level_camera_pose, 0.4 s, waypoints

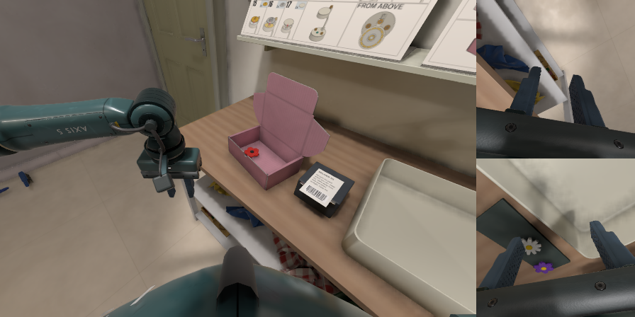R 698 341 53, 27 96 10, -35 0 94, 79. L -136 346 256, -2 100 0, -100 -2 0, 35. Base. Head 0 43. Camera 467, 0 68 73, 100 0 0
R675585263527596510465500594079 L466587314498600500400498500035 B500500500 E500500

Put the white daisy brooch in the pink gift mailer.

R694591254529595510466501594079 L466586314498600500400498500036
